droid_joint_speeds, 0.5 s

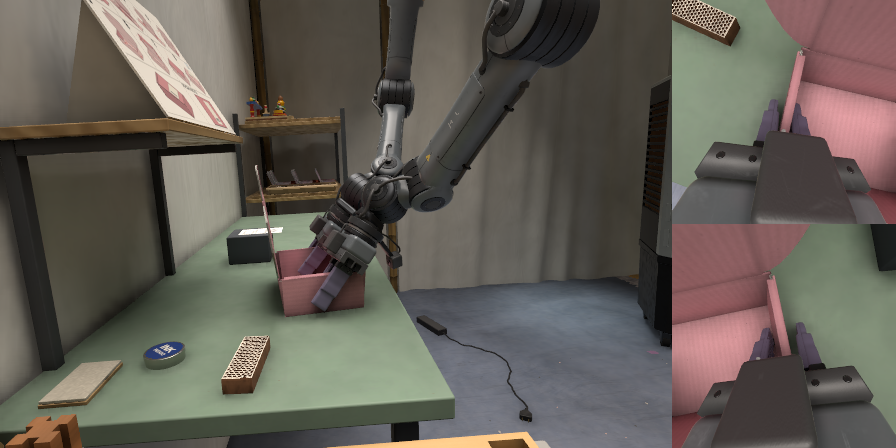R joints 4 15 -73 65 41 -37 43, 353 -102 26, 63 -8 -77, -1 -100 9, 34. L joints 6 16 -80 66 44 -43 52, 342 112 26, 62 13 -77, 11 -99 -8, 18. Torso joints 662. Base. Camera 396 766 268, -13 -98 -17, -99 14 -6

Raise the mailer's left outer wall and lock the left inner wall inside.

[0.00, -0.02, 0.01, -0.04, -0.01, 0.02, 0.01, 0.63, 0.00, -0.01, 0.01, -0.03, -0.01, 0.02, 0.01, 0.86, -0.004, 0.000, 0.000, 0.000]
